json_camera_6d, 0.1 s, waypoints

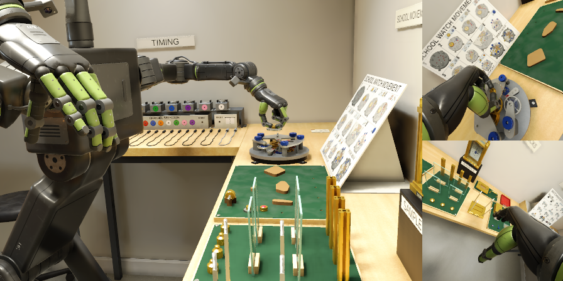R -174 -5 482, 5 98 22, 93 3 -36, 96, tips 15 -12 123, 21 106 124, 4 106 125, -13 107 122, -28 104 102. L 209 -36 1291, 10 98 16, -80 -2 60, 3, tips 17 -34 106, 18 -58 108, 6 -45 62, -10 -42 56, -22 -42 51. Base. Camera 344, -5 -98 -21
{"right": {"position": [-0.174, -0.005, 0.482], "rotation": [0.355, -0.220, 0.909, 0.934, 0.031, -0.357], "gripper": 0.096, "thumb": [0.015, -0.012, 0.123], "index": [0.021, 0.106, 0.124], "middle": [0.004, 0.106, 0.125], "ring": [-0.013, 0.107, 0.122], "little": [-0.028, 0.104, 0.102]}, "left": {"position": [0.209, -0.036, 1.291], "rotation": [-0.589, 0.190, -0.785, -0.802, -0.019, 0.597], "gripper": 0.003, "thumb": [0.017, -0.034, 0.106], "index": [0.018, -0.058, 0.108], "middle": [0.006, -0.045, 0.062], "ring": [-0.010, -0.042, 0.056], "little": [-0.022, -0.042, 0.051]}, "base": [0.000, 0.000, 0.000]}

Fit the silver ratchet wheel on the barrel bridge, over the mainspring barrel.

{"right": {"position": [-0.173, -0.005, 0.482], "rotation": [0.355, -0.219, 0.909, 0.934, 0.031, -0.357], "gripper": 0.096, "thumb": [0.015, -0.012, 0.123], "index": [0.021, 0.106, 0.124], "middle": [0.004, 0.106, 0.125], "ring": [-0.013, 0.107, 0.122], "little": [-0.028, 0.104, 0.102]}, "left": {"position": [0.219, -0.048, 1.340], "rotation": [-0.597, 0.193, -0.779, -0.796, -0.026, 0.604], "gripper": 0.000, "thumb": [0.018, -0.037, 0.104], "index": [0.019, -0.054, 0.106], "middle": [0.006, -0.044, 0.063], "ring": [-0.010, -0.042, 0.056], "little": [-0.021, -0.041, 0.051]}, "base": [0.000, 0.000, -0.001]}
